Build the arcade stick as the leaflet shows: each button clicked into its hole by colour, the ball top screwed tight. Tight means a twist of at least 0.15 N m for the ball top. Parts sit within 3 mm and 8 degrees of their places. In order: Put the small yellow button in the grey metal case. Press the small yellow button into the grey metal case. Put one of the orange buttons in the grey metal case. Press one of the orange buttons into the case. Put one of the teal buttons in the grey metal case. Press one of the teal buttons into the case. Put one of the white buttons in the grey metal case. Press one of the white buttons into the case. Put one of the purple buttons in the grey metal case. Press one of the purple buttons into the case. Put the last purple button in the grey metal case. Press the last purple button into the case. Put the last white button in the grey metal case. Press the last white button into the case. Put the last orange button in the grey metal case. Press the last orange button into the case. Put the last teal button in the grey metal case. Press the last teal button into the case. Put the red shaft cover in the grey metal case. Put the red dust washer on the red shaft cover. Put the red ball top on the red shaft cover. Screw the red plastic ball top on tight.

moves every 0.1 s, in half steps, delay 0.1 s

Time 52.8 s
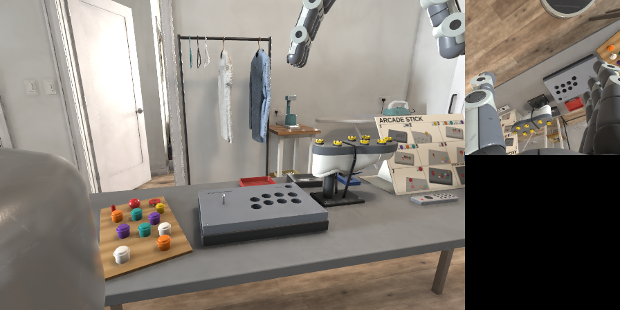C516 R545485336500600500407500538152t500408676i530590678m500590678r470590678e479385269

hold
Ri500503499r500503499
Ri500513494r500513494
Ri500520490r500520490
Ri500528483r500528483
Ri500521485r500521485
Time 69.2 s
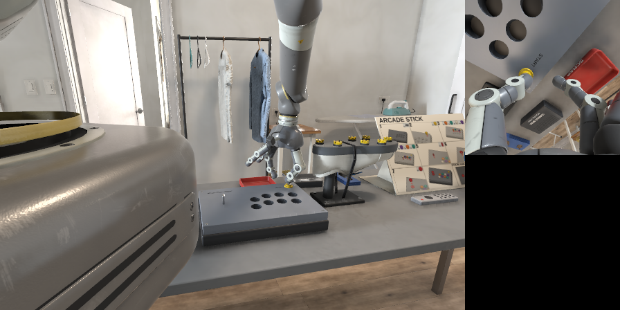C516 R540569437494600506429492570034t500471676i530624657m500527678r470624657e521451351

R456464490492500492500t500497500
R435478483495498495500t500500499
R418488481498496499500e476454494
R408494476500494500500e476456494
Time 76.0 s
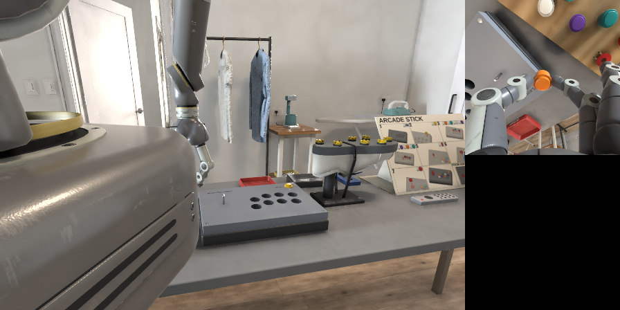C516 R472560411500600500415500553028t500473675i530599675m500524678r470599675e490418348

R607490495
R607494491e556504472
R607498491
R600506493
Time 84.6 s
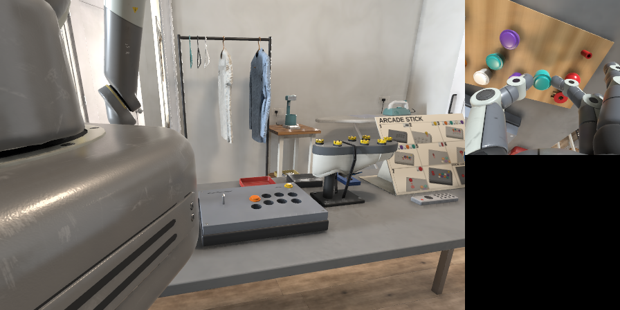C516 R426573407500600500432500574028t500473675i530603673m500524677r470602674e462425359

R521482502r500497501
R545466506
R569464508
R586474509r500497501
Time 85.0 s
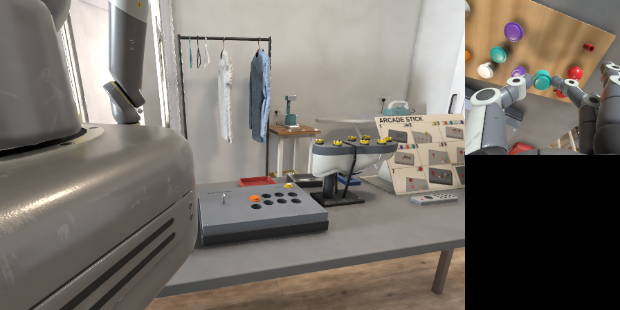C516 R431569408500600500432499573028t500473675i530599675m500524677r470598675e465422357

R595480513
R599482514e564494484
R602484515e564496482
R602486515e558498484
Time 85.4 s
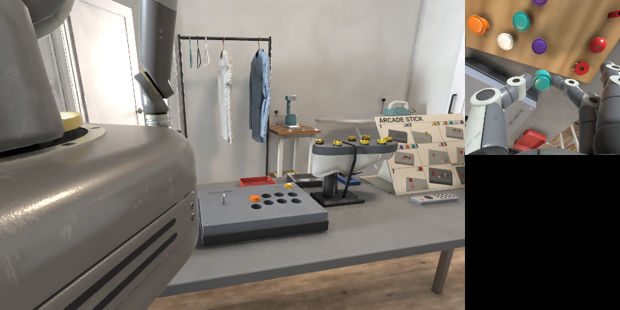C516 R448565410499600500432499573028t500473675i530599675m500524677r470595676e478419353

R603486513e555500482
R603486511e553500481
R604488506e550502480
R603488504e550502480
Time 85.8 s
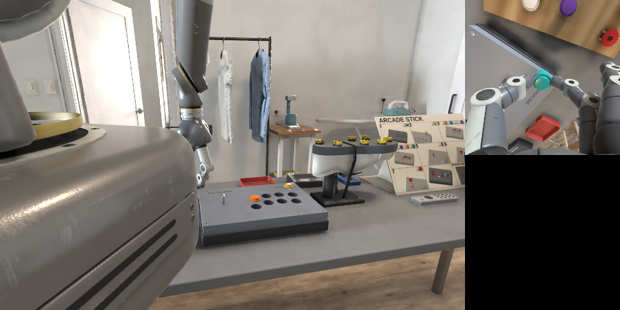C516 R474561413499600500432499573028t500473675i530599675m500524677r470595676e491419349

R602490503e550504480
R602492503499500498500e548508480
R603494504e545512483
R603498504
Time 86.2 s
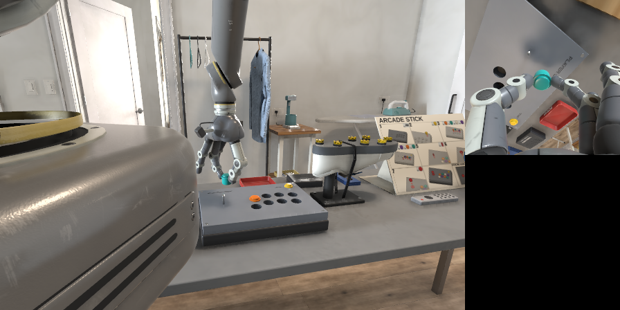C516 R497559414500600500432500573028t500473675i530599675m500524677r470595676e502420344

R596506502
R584512502
R565522503
R546528502
